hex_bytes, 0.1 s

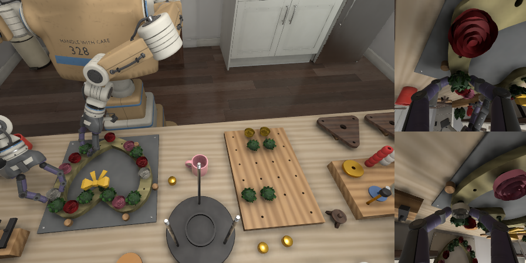R -450 599 233, 36 83 -42, 76 0 65, 32, tips 0 -24 145, 0 25 146. L -401 603 397, -40 83 -40, 72 0 -70, 33, tips 0 24 146, 0 -26 145. Base. Camera 655, -1 79 62, 100 1 0

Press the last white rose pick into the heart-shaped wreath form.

7ED7FE7E4800800800B0D8007DB8018008208027D38047C1800800800AFB80082B7FE8007DF803800800800
